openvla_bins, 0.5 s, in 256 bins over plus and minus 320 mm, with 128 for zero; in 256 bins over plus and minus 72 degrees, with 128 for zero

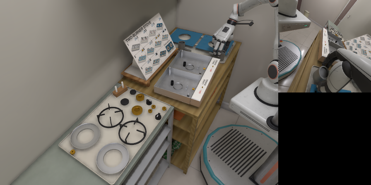R 597 -293 1452, 8 70 71, -76 50 -41, 66, tips 21 23 176, 34 110 178, 9 110 178, -14 57 94, -31 56 85. Base. Camera 942, -8 -70 -71

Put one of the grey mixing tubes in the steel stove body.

128 128 128 128 128 128 97 128 131 128 128 125 128 128 125 128 128 128 128 128 128 128 128 128 128
